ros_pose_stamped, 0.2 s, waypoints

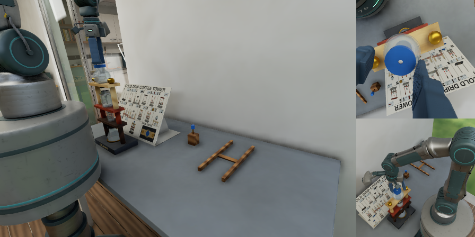R 360 69 415, 6 5 -100, 76 65 8, 62. Base. Camera -196 -686 423, 79 51 -34, 52 -85 -7
pose: {position: {x: 0.3598, y: 0.0685, z: 0.4149}, orientation: {x: 0.417, y: 0.908, z: 0.036, w: 0.015}}
gripper: {position: 0.0624}
base: {forward: 0.0000, left: 0.0000, turn_left: 0.000}

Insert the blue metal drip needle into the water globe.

pose: {position: {x: 0.3620, y: 0.0684, z: 0.4459}, orientation: {x: 0.416, y: 0.908, z: 0.036, w: 0.016}}
